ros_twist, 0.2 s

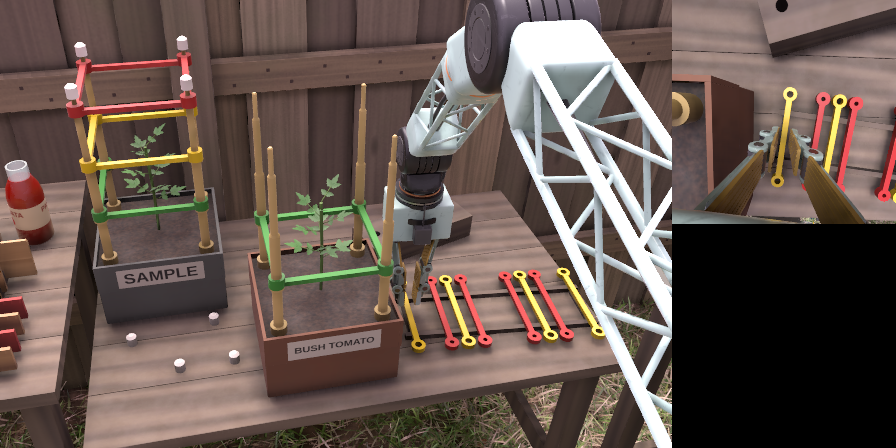R 482 -853 63, 0 0 -100, -90 -43 0, 21. Base. Camera 289 210 1000, 26 -77 -58, -95 -33 1

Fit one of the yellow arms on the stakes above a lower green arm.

twist: {linear: {x: -0.003, y: 0.000, z: -0.021}, angular: {x: 0.00, y: 0.00, z: 0.00}}
gripper: {position: 0.021}
cmd_vel: {linear: {x: 0.000, y: 0.000}, angular: {z: 0.00}}
